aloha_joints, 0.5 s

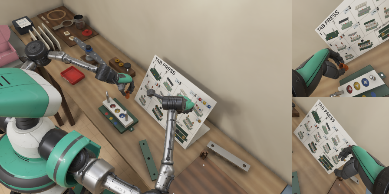R joints 116 94 -81 115 86 -81 22, 439 -410 258, 0 0 -100, 100 -1 0, 38, tips 15 20 124, 23 73 125, 6 73 125, -10 40 66, -21 39 59. L joints 111 14 -94 99 68 -74 73, 488 -106 169, 1 0 -100, -96 29 -1, 14, tips 15 -32 125, 25 -62 126, 6 -62 125, -10 -43 56, -22 -42 51. Torso joints 244. Base. Camera -132 -597 1064, 55 33 -77, 52 -85 0
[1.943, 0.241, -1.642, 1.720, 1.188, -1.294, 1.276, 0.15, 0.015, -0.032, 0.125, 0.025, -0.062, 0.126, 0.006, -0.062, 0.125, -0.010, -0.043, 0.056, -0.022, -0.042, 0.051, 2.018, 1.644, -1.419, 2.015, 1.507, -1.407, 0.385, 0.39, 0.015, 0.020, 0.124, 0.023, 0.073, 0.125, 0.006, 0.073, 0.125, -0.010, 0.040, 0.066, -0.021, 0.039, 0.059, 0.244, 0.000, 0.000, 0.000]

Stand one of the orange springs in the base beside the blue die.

[2.008, 0.120, -1.558, 1.807, 1.244, -1.440, 1.442, 0.00, 0.017, -0.048, 0.120, 0.023, -0.054, 0.123, 0.006, -0.056, 0.123, -0.010, -0.043, 0.056, -0.021, -0.041, 0.052, 2.017, 1.642, -1.420, 2.015, 1.506, -1.407, 0.387, 0.39, 0.015, 0.021, 0.124, 0.023, 0.074, 0.125, 0.006, 0.073, 0.125, -0.010, 0.040, 0.065, -0.021, 0.039, 0.059, 0.245, 0.000, 0.000, 0.000]
